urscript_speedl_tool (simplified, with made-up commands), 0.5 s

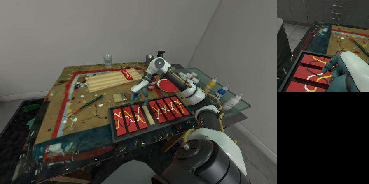R 41 400 316, 13 85 -51, -97 1 -22, 34, tips 16 13 124, 15 81 126, 6 43 68, -10 42 59, -22 40 54. Base. Head -39 37. Camera 510, 7 69 72, 100 -10 0

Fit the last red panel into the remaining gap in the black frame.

speedl(in_tool([-0.100, 0.057, -0.198, -0.45, 0.11, 1.21]), a=5)
rq_move(159)
set_thumb([-0.002, -0.001, 0.000])
set_index([0.000, 0.000, 0.000])
set_middle([0.000, 0.001, 0.007])
set_ring([0.000, 0.000, 0.007])
set_little([0.001, -0.001, 0.004])
set_base([0.000, 0.000, 0.000])
set_head([0.00, 0.00])
